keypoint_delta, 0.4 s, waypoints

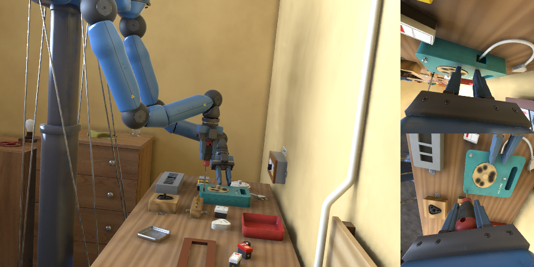R 54 303 1575, 0 100 -1, 96 1 28, 33. L 141 429 1693, 13 70 -70, 98 -1 18, 29. Base. Camera 489, 1 14 99, 100 -9 0

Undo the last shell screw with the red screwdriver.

R499501499544501499460500505 L500501500500501500500501500 B500500500
